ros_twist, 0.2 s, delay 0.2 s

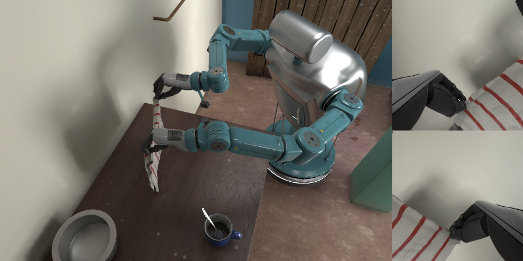R 784 -59 251, 60 -33 -73, 58 -44 68, 0, tips 15 40 125, 22 49 125, 4 49 126. L 891 134 243, 60 -33 -73, -68 26 -68, 0, tips 15 -35 125, 22 -47 125, 4 -47 125. Camera 925 627 903, -23 -58 -78, -90 43 -5

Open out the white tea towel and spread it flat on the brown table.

right_twist: {linear: {x: -0.027, y: 0.017, z: -0.003}, angular: {x: 0.00, y: 0.02, z: 0.00}}
right_gripper: {position: 0.000}
right_thumb: {thumb_x: 0.000, thumb_y: 0.000, thumb_z: 0.000}
right_index: {index_x: 0.000, index_y: 0.000, index_z: 0.000}
right_middle: {middle_x: 0.000, middle_y: 0.000, middle_z: 0.000}
left_twist: {linear: {x: -0.027, y: 0.015, z: -0.003}, angular: {x: 0.02, y: 0.02, z: 0.00}}
left_gripper: {position: 0.000}
left_thumb: {thumb_x: 0.000, thumb_y: 0.000, thumb_z: 0.000}
left_index: {index_x: 0.000, index_y: 0.000, index_z: 0.000}
left_middle: {middle_x: 0.000, middle_y: 0.000, middle_z: 0.000}
